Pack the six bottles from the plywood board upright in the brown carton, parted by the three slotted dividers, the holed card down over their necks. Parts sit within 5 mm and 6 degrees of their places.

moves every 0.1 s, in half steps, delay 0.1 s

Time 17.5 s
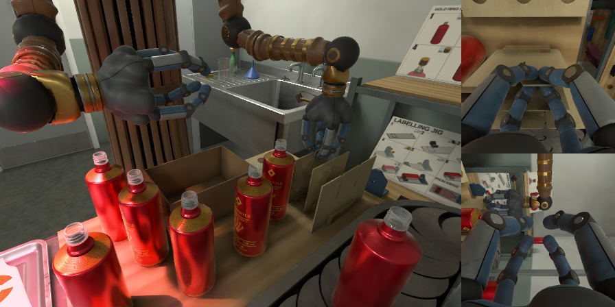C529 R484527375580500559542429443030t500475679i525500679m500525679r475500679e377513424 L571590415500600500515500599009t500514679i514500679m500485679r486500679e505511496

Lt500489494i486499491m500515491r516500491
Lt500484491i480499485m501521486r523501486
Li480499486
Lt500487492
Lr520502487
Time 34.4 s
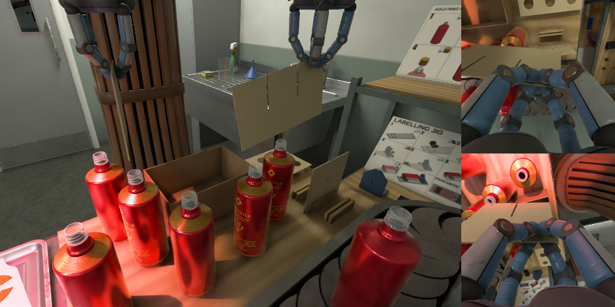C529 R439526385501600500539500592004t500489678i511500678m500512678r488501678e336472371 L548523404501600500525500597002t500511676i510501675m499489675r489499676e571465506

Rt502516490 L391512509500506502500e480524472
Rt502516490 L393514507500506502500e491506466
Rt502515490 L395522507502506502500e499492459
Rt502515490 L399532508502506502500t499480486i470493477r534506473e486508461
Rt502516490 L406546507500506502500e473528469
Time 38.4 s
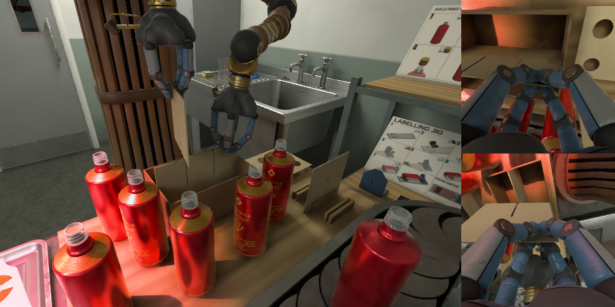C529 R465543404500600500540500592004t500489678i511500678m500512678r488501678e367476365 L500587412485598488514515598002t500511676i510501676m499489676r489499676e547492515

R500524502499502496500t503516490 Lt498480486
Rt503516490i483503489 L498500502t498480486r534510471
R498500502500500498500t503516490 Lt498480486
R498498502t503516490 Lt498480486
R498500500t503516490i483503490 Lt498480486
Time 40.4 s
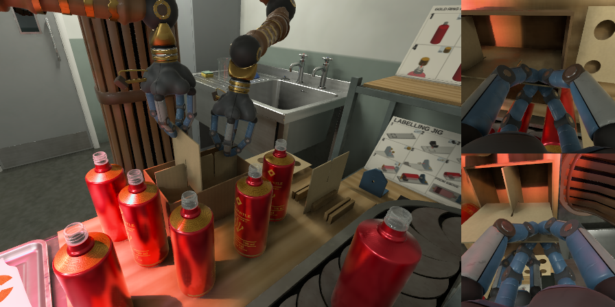C529 R463569402502600501518499598004t500489678i512500678m500512678r488501678e366477366 L500589412485598487514515598002t500511676i510501676m499489675r490499676e547493515

R496532501t503515491 Lt498481487
R498538502t503515491 Lt498481487
R498542502t503515490 Lt498481487
R498546502t503515490i482503489 Lt498481487
R498546502t503515490 Lt498481487
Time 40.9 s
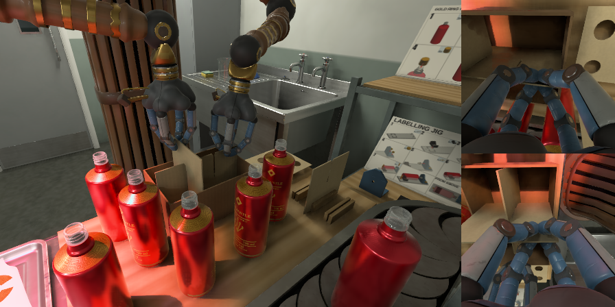C529 R463579403502600501516499599004t500489678i512500678m500512678r488501678e367479368 L500589412485598487514515598002t500511676i510501676m499489675r490499676e547493515

R498546502t503515491i483503490 Lt498481487
R498542502t503515491 Lt497481487
R498532502t503515490 Lt497481487i471485477
R498520502t503515490i482503489 Lt497481487
R498510502t503515490i483503489 Lt497481487
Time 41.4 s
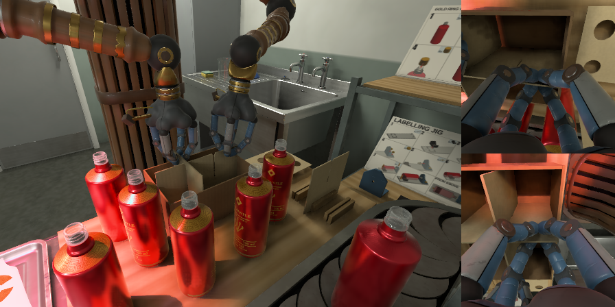C529 R463590403502600501516499599004t500489678i512500678m500512678r488501678e369483371 L500589412485598487514515598002t500511676i510500676m499489675r490499676e547493515

Rt503515491 Lt497481487r535512471
Rt503515491i484503491r519498488 Lt497481487
Rt503515491 Lt497481487
Rt502512493i488502493m502483489r515498491 L498500500t498485491i476492483m503525482r529505479
Rt501504498i496501498m501494497r505499498 Lt499495497i492496495m502509494r510504494
Rt500499500i501500500m500501500r499500500 Lt500501500i501500500m500499500r499500500
Rm500501500r499500500 Lm500499500
Rt500498499i502500499m500501499r499500499 Lt500501499i501499499m500499499r499501499
Rt500498499i502501499m501502499r498500499 Lt500502499i502499499m500499499r499501499
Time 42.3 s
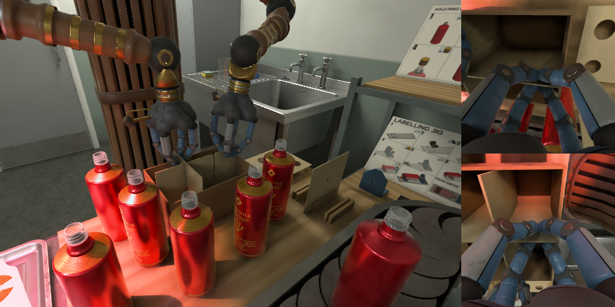C529 R463591403502600501516499599008t500487679i513499679m499514679r486501679e369483372 L500589412485598487514515598007t500513677i512501676m499486676r487498677e547493515

Rt500494500i507501500m501506500r494499500 Lt500506500i506499500m501495500r494501500
Rt500489501i511501501m501511501r489499501 L498498502t500510502i511499502m501492502r490501501
Rt500492501i509500501m501508501r491499501 Lt500509502i511499503m501492503r489501502
Ri505500501m500504501r495499501 Li507500502m501494502r494501501
R498496500 L498494502t500502501i503500501r498501501
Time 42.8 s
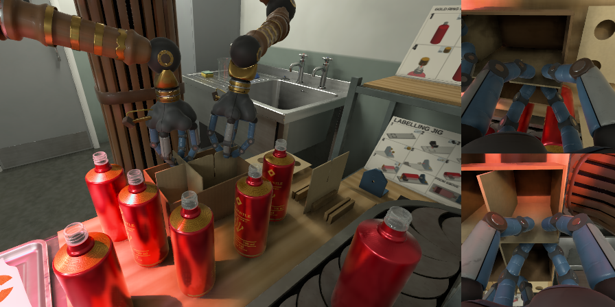C529 R463591403502600501516499599027t500477679i522500678m500523678r477501678e369483372 L500589412485598487514515598024t500523678i522500677m499479677r478499678e547493515

R498476500 L498472502i501500501
R498452500 L500446500
R503428494504504499500e486482484 L514420498502500498500
R508414487511508498500t500498500i502500500m500502500r499500500e483480483 L531408497
R516416478521512497500e482480485 L560428494505500497500
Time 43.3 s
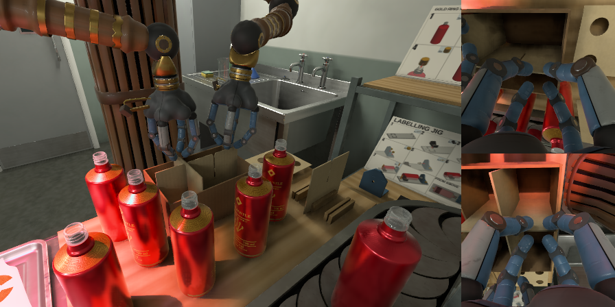C529 R463582402503600502517498598028t500476679i524500679m500524679r476500679e367480369 L502578412485598488514514598029t500525679i525500679m500476678r476500679e550490516

R523428471527516498500 L587456490505500495500
R526440468529520497500r499500500 L602486486505500495500
R526446468529520497500 L606506487505500495500
R524446467529520497500 L605516489505500493500
R524446467529520495500 L607516491505500493500
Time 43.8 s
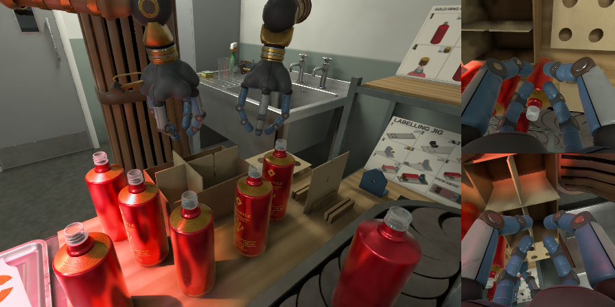C529 R470562395507597524532475592032t500474679i526500679m500526679r475500679e362477367 L525569409489599492515510598029t500525679i525500679m500476678r476500679e559482515

R521448469529520495500 L605516491505500493500e522474475
R521448469529520495500 L605516489503500492500e523472471
R523448469529520495500 L603518489503500492500
R523450471529518497500 L605516489505498493500
R523450471527518496500 L603516489505500493500
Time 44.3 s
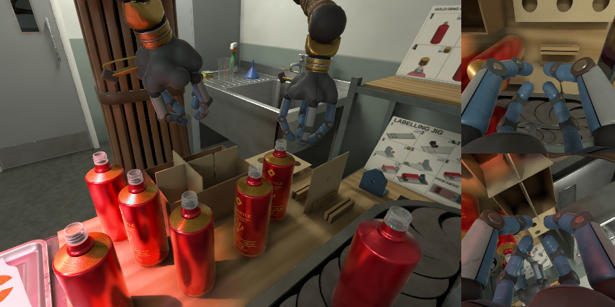C529 R478546386519585549547448571032t500474679i526500679m500526679r474500679e361477368 L558574406495600497515503599029t500525679i525500679m500476678r476500679e565474507

R521448471527520494500 L601516490503500492500
R521448471529520495500 L580512493501500494500e508482463
R521450471527518496500 L554508495501500494500
R516460478521514497500 L527502498
R509472485515510496500e509498495 L506498501
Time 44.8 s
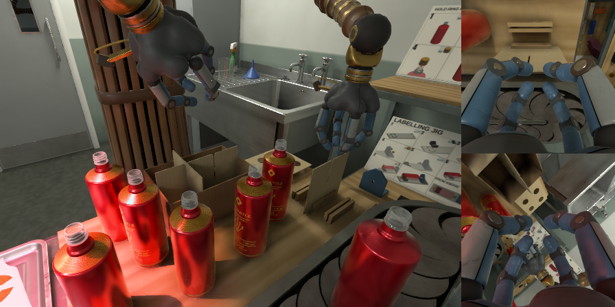C529 R484533379531571563555433549032t500474679i526500679m500526679r474500679e363478368 L580578403499600500515500599029t500525679i525500679m500476678r476500679e567470500

R503486494509506497500
hold
R498500502
hold
hold
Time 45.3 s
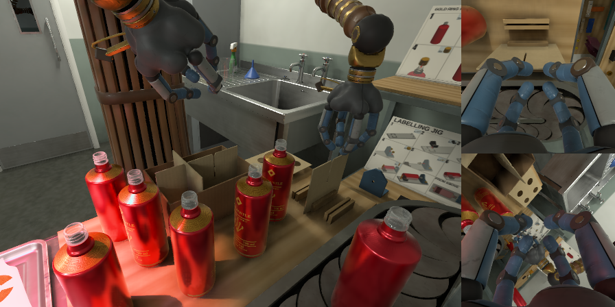C529 R486529377535566566557429541032t500474679i526500679m500526679r474500679e363478368 L581578403500600500515500599029t500525679i525500679m500476678r476500679e567470500

hold
L496516501
R496498501 L493536503
L493542503
L498540502t500497500i497500500m500502500r502500500
L498538502t500492500i491500500m500507500r508500500
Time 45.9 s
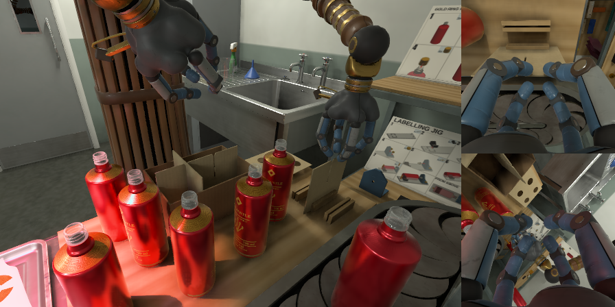C529 R486529377535566566557429541032t500474679i526500679m500526679r474500679e363478368 L580585403500600500515500599029t500525679i525500679m500476678r476500679e565473498

L498532502t500488500i488500500m500511500r511500500
L498518502t500498499i496500498m500503499r503500499
Lt500493496i489500494m500511495r511500495
Lt500497500i497500500m500504500r504500500
Lt500498500i497500499m500503499r503500499
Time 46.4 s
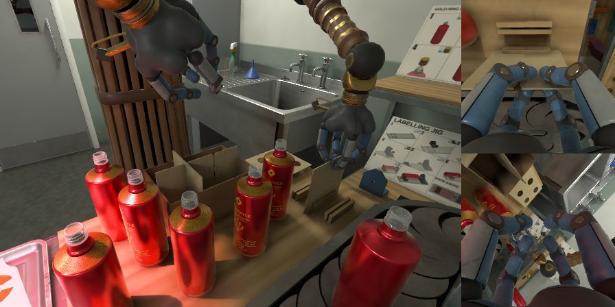C529 R486529377535566566557429541032t500474679i526500679m500526679r474500679e363478368 L581592403500600500515500599009t500514677i513500677m500486677r486500677e562476496

Lt500494496i490499494m500509494r510500494
Lt500488492i481499488m500517488r518500488
Lt500488492i482499488m501518488r518501488
Lm501516490
hold
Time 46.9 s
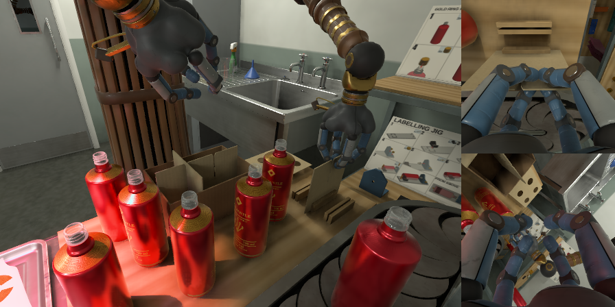C529 R486529377535566566557429541032t500474679i526500679m500526679r474500679e363478368 L581592403500600500515500599005t500512676i511501676m499488676r488499676e562476496

Lr516501490
Lt500490494
hold
L496494501
R496500501506504499500 L496478501e509488495
R496500501512510498500 L498462502
R496500501519514497500 L498452502
R494500499525518496500 L498446500
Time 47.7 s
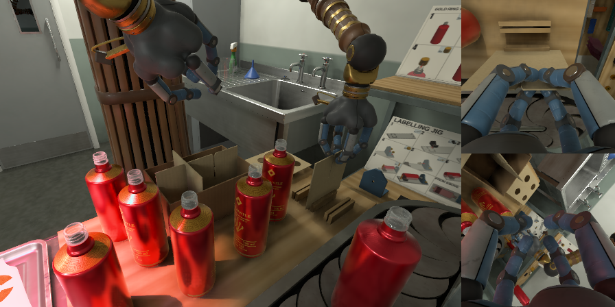C529 R486529377539562569558426534032t500474679i526500679m500526679r474500679e363480370 L581587403500600500515500599005t500512676i511501676m499488676r488499676e564474497

R494502499529520495500 L498428500i484498490m502516491r516502490
R494502499529520495500 L498410500e529464511
R494502501527518496500 L498398500e531456509
R496502501527518496500 L498394502e529456509
R496502501527520496500 L496392501e527458508
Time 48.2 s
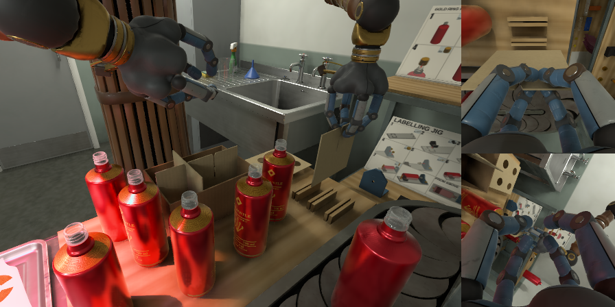C529 R486529377554541574558419503032t500474679i526500679m500526679r474500679e360489379 L581564403501600500515500599004t500512677i511501676m499488676r488500676e571466503

R494502501527520496500 L494392501499500504500e525460508
R494502501527520494500 L486392500496500512500e522464516
R496502501529520495500 L476396500491500517500e517474523
R495500503529520497500 L465414502484500522500i483497489m503515490r516503490e504494535
R495500503527518496500 L455434503481500527500e493512541
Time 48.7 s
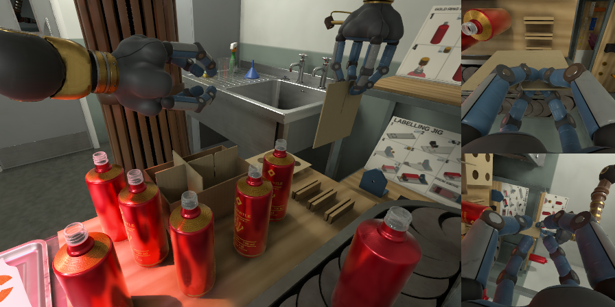C529 R487529377569519570552420470032t500474679i526500679m500526679r474500679e358498392 L577535403493600494515507599004t500512677i511501676m499488676r488500676e577456511

R495502503527518496500 L453458504479500531500e485528540
R495502503525518496500 L453478502478500533500
R496502501521514495500 L453490502476500533500
R496500501515510496500 L453496502477500531500
L455500503477500531500
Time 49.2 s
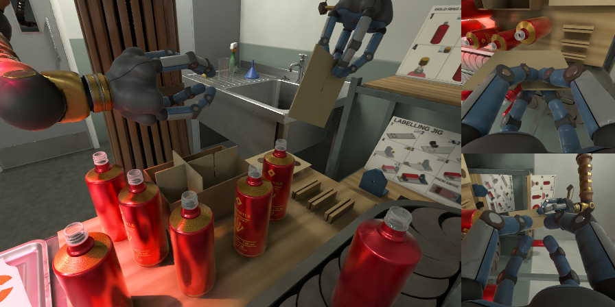C529 R487529377580501560543428445032t500474679i526500679m500526679r474500679e358505406 L564527404466591475509530595004t500512677i511501676m499488676r488500676e572464524

L455500503477500531500
R496500499500500500500 L457500503479500531500
L455500503479500531500e455548517
L455500503477500531500e453548515
L455500503477500531500
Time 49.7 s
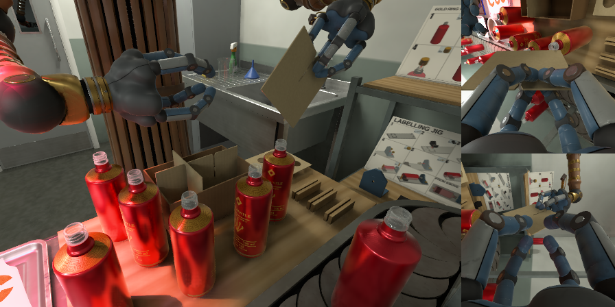C529 R487529377581500559542429443032t500474679i526500679m500526679r474500679e358506408 L552527404442570458497550586004t500512677i511501676m499488676r488500676e560479532

L455502503477500531500
L453502502477500529500
L453502502479500529500
L453502502479502531500
L451508502477502531500i483496489m504515490r516504490e445540489
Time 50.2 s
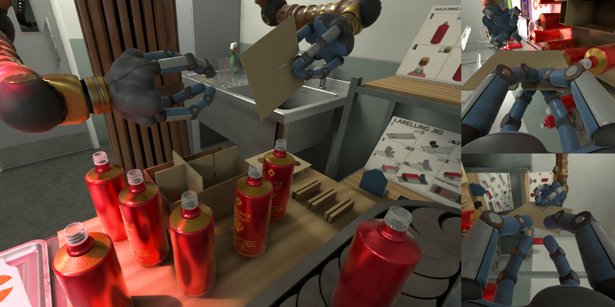C529 R487529377581500559542429443032t500474679i526500679m500526679r474500679e358506408 L539526404427540445481565574004t500512677i511501676m499488676r488500676e544493535

L451516502477500529500
L451532502479500529500
L449552502479500529500
L457576501484500524500
L469592501489502516500e485512455
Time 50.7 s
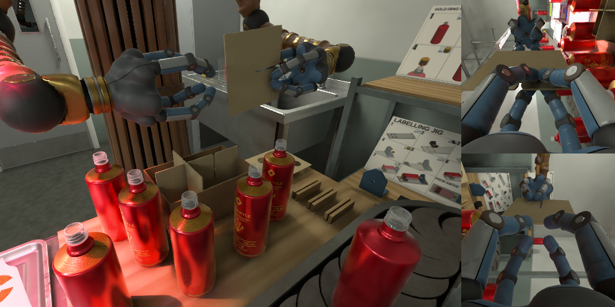C529 R487529377581500559542429443032t500474679i526500679m500526679r474500679e358506408 L527535404420507440461570559005t500512677i511500676m499488676r488500676e526505531

L482580501495502507500e508500461
L492556501498500502500e513496472
L497528504
L497508504
hold
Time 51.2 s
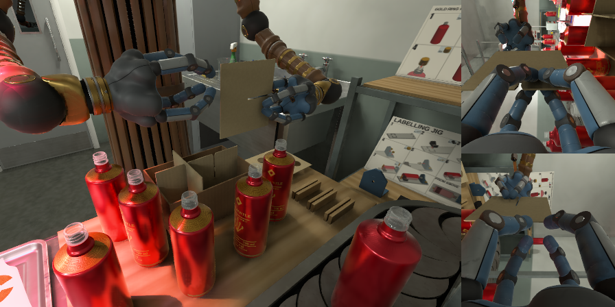C529 R487529377581500559542429443032t500474679i526500679m500526679r474500679e358506408 L524551404420499440457571556005t500512677i511500676m499488676r488500676e524507522

hold
R514498512502500502500
R535498524504500503500e516498490
R540498529 Lm505515491r516505490
R536500528t500503500i497500500m500497500r503500500
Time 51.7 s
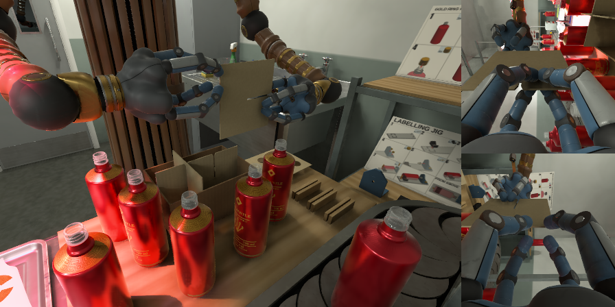C529 R492529380580500560543430442032t500474679i526500679m500526679r474500679e359506408 L524551404420500440458571557005t500512677i511500676m500488676r488500676e524507522

R532498528500500500500t500508500i492500500m500491500r509500500
R524498524t500512500i488500500m500487500r513500500
R512498514t500503500i497500499m500497499r503500499
R501498504t500507497i490500495m500489495r511500495
Rt500504500i495500500m500496500r504500500
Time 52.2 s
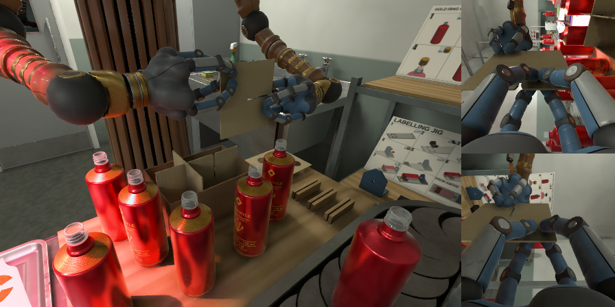C529 R499529386580500560543430442014t500483679i517500678m500516679r484500679e363507409 L524551404420500440458571557005t500512677i511500676m500488676r488500676e524507523

Rt500505498i494500498m500493497r507500497
Rt500508495i487500493m500487492r513500492
Rt500513491i481500486m500479486r520499486
Ri482501488m501481488
Ri484501489m501482489r518499489
Ri484502490m501483489
Rt500511493 Li483495488m506515490r515505490
Lt500492495i487496492m504511493r512504493
Lt500497499i495499498m501504498r504501498
Lt500501500i501500500m500499500r499500500
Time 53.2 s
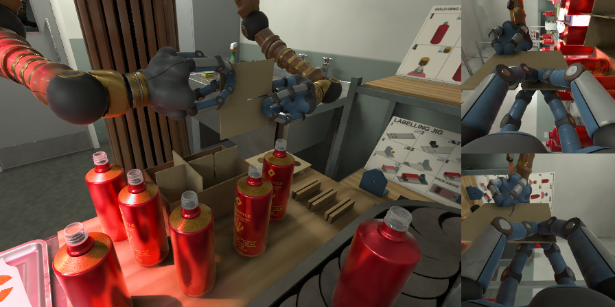C529 R499529385580500560543430442005t500487677i512499676m500511677r488500677e363507409 L524551404420500440458571557007t500513677i512501677m499487677r487499677e524507523

Lt500501500m500499500r499500500
Lt500502499i502500499m501499499r499501499
Lt500502500i502500500m501498500r498501500
Lt500506500i507499500m501494500r494501500
Lt500509501i510499501m501490501r490501501
Li508499502m500492502r492500502
Lt500504501i505500502m500495502
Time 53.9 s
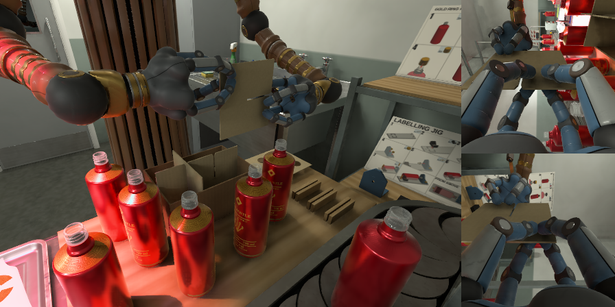C529 R499529385580500560543430442005t500487677i512499676m500511677r488500677e363507409 L524551404420500440458571557026t500523678i522500677m500478677r478500677e524507523

L499498504t500501501r498500501
L516498515503500496500t500501501i502500501m500499501
Ri484503490r518498489 L536498530505500493500
R495500507493496503500 L556498542510500487500
R492504513485490504500 L564498543513500482500t500503500i503500500m500497500r496500500e543476531
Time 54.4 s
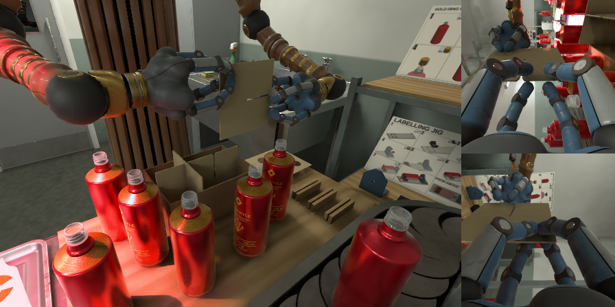C529 R499529385580501560543430443005t500487677i512499676m500511677r488500677e363507409 L530551409420504440460570559030t500525679i524500679m500475679r476500678e525506524

R491506519477484504500e491480458 L543498521516500476500t500506500i506500500m500494500r493500500
R488508522472482508500e490476452 L515500496521502473500
R487508520470482507500 L497500481523502471500
R487508520470480507500 L493500479521500469500
R488508522470480509500 L495500479521500469500
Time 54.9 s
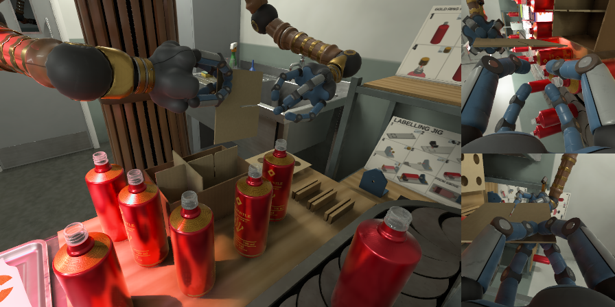C529 R496532391570521569555423468005t500487677i512499676m500511677r488500677e360503400 L538552410424534445477566572041t500531679i530500679m500470679r469500678e534501532

R488506522470480509500 L497500481521500471500
R488506522470480507500 L495502481521500471500
R491506521470480507500i484504489 L495502481521498471500e541472495
R489506520470480507500 L493502481521498471500e544470489
R488506522470480507500 L495500481521500469500
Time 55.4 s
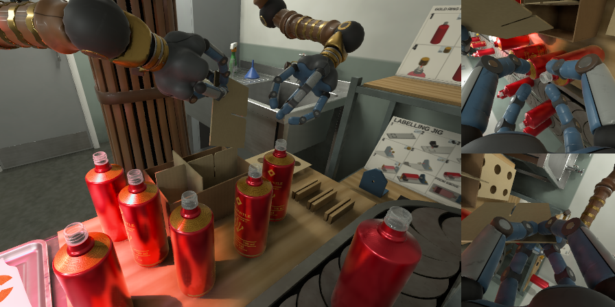C529 R494535397553546571564423502005t500487677i512500676m499511677r488500677e360496389 L538554405438564455494554584041t500531679i530500679m500470679r469500678e542495533

R489506520468482507500e510466453 L493500479521500469500
R491508521468482509500 L493500479521500471500
R491506521470480507500 L493502481521500471500
R490506523470480507500 L493504481521500471500
R490506523470480507500 L493504479521500471500
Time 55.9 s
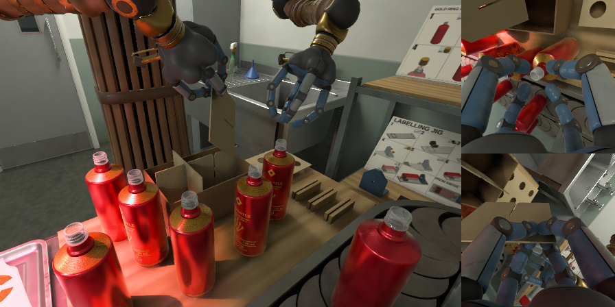C529 R491538402537569563566433535004t500487677i512500676m499511677r488500677e362488378 L538556400459586470507536593041t500531679i530500679m500469679r469500678e553487525

R488508522470482507500i484504490r518497489 L493502479521500469500
R488508522470482507500 L493502479521500469500
R488506522470480509500 L493504479521500471500e524468417
R490506525470480509500 L493504479521500471500
R490508525470480507500 L495504479521500471500
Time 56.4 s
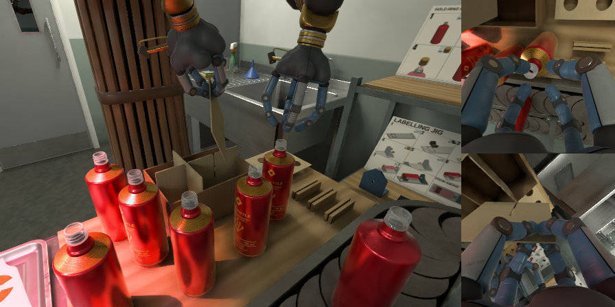C529 R488541407520587546561453563005t500487677i512500676m499511677r488500677e369480369 L538558394484598489514513598041t500531679i530500679m500469679r469500678e561479507

R490510525470480507500 L495504483516500476500
R488508526468482507500 L494500487511500484500
R487508528468482507500 L495498495506500491500
R487510528470480507500
R487512528470480509500
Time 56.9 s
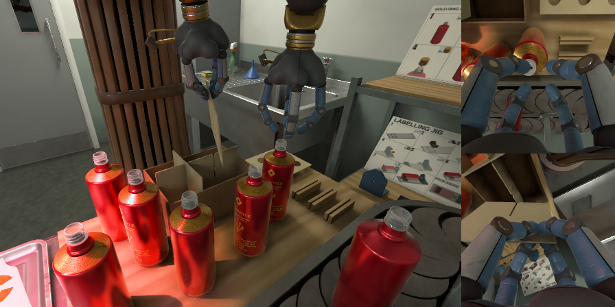C529 R486545413507597521550478584005t500487677i512500676m499511677r488500677e381473363 L538559391500600500515500599041t500531679i530500679m500469679r469500678e561474491

R490510527472482508500
R491508521477486506500
R491506515483490505500
R492502509491494503500
hold
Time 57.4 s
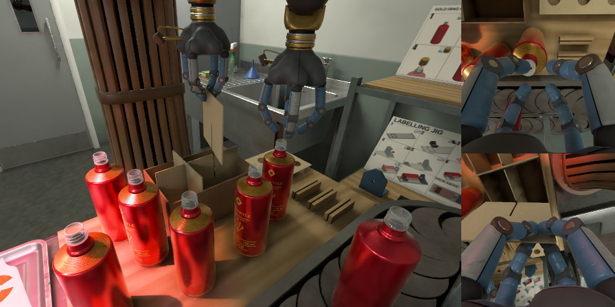C529 R484548418499600501539500592005t500487677i512500676m499511677r488500677e396469362 L538559391500600500515500599041t500531679i530500679m500469679r469500678e561474491

hold
Ri484505490m502482489r518496488
R498500502
R498508502499500496500
R495516503497498493500e494500499
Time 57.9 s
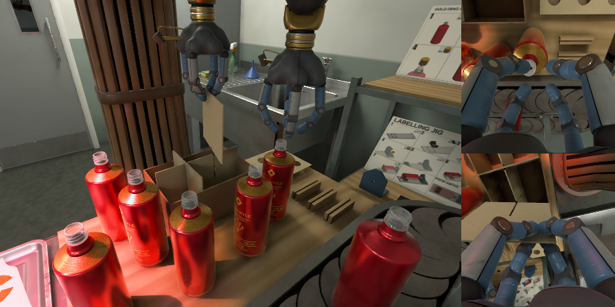C529 R484548418500600500538500592004t500487677i512500676m500511677r488500677e396469362 L538559391500600500515500599041t500531679i530500679m500469679r469500678e561474491

R495524503497498495500
R496528501
R496530501498500498500
R495534503
R496536501
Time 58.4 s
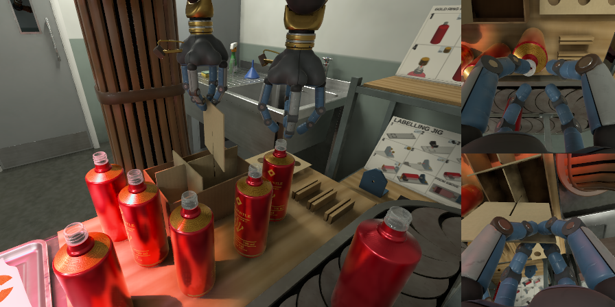C529 R483555419503600498538501593004t500487677i512500676m500511677r488500677e395471363 L538559391500600500515500599041t500531679i530500679m500469679r469500678e561474491

R496536501
R494534499500496500500
R492530499500490500500
R490524496500482498500
R487522494500476498500
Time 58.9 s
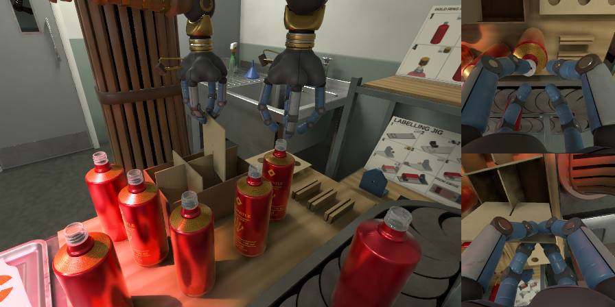C529 R483565418503600499533501595004t500487677i512500676m500511677r488500677e395473365 L538559391500600500515500599041t500531679i530500679m500469679r469500678e561474491

R485520493500474500500
R485520493500476500500t499510494i484506489m502482488
R490524496500484500500
R494530499
R496538501
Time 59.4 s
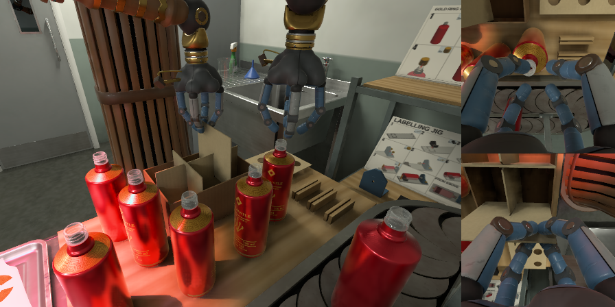C529 R480572417503600499514500599004t500487677i512500676m500511677r489500677e394471363 L538559391500600500515500599041t500531679i530500679m500469679r469500678e561474491

R498542502500500498500
R496546501
R496550499
R498548500
R498544500
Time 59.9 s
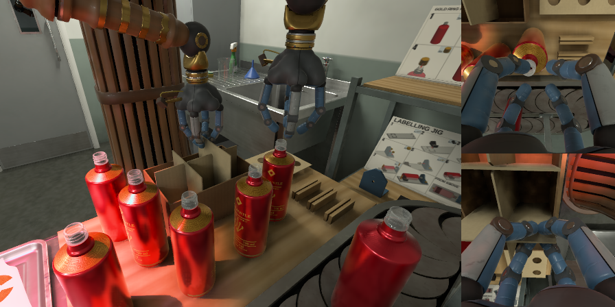C529 R480585417503600500513500599004t500487677i512500676m500511677r489500677e395476367 L538559391500600500515500599041t500531679i530500679m500469679r469500678e561474491

R496534501
R496522501
R496510499
hold
hold
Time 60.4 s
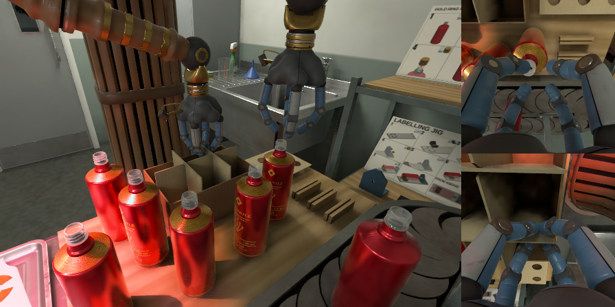C529 R480592417503600499514500599004t500487677i512500676m500511677r489500677e395479370 L538559391500600500515500599041t500531679i530500679m500469679r469500678e561474491

Rt500505497i492503495m501491494r509498494
Rt500501500i499500500m500499500r501500500
Rt500499500i501500500m500501500r499500500
Rt500498500i502500500m500501500r499500500
Rt500498499i502501499m501502499r498499499
Rt500497500i503501500m501502500r498499500
Rt500492501i509501502m501509501r492499501
Rt500492501i509501502m501510501r491500501
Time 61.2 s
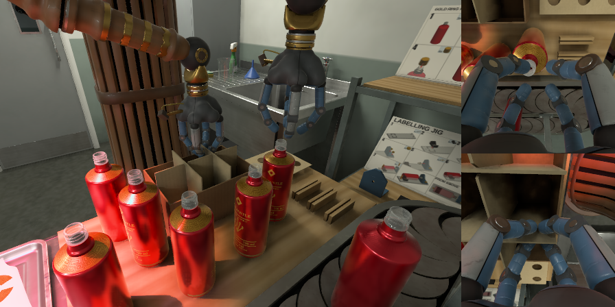C529 R480592417503600499514500599012t500483677i516500676m499515677r485500677e395479370 L538559391500600500515500599041t500531679i530500679m500469679r469500678e561474491

Rt500495501i506500502m500507501r493500501
Rm500503501
R498486502m500501501
R498464502r499500501
R499438496
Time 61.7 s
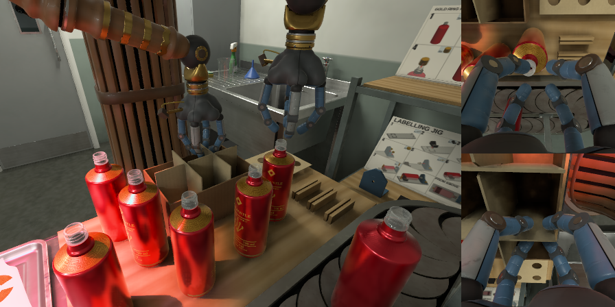C529 R480589417503600499514500599028t500476679i523500679m500524678r477500678e395479369 L538559391500600500515500599041t500531679i530500679m500469679r469500678e561474491

R502416488e504460466
R507418469t500494500i506500500m500506500r494500500
R516434440500500502500t500493500i507500500m500507500r493500500
R523456419
R527472407502500502500
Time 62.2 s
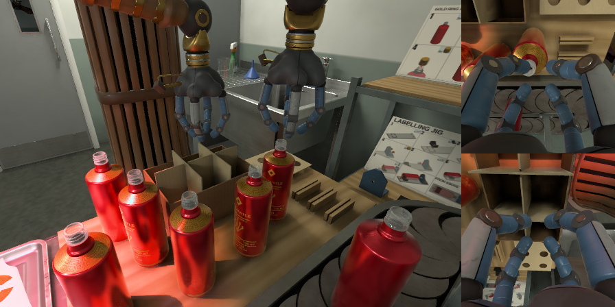C529 R483570407503600499514501599039t500471679i528500678m500529678r471500679e394469361 L538559391500600500515500599041t500531679i530500679m500469679r469500678e561475491

R528480403
R526480405i501500500
R526480405500502502500 L498498502
R526480405
R528480405e520472489
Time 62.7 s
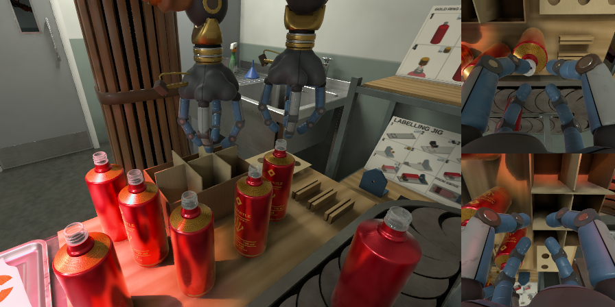C529 R491565380501600500514500599042t500469679i531500679m500531679r469500679e395460356 L538559391500600500515500599041t500531679i530500679m500469679r469500678e561475492

R528482405e524470490
R528480405
R525482407500500500500
R521484418
R514486439498502500500
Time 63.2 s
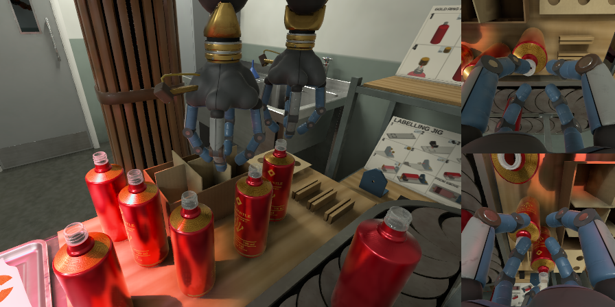C529 R499560354500600501514499599042t500469679i531500679m500531679r469500679e400453353 L538559391500600500515500599041t500531679i530500679m500469679r469500678e561474492

R508490465
R500494486
hold
hold
hold
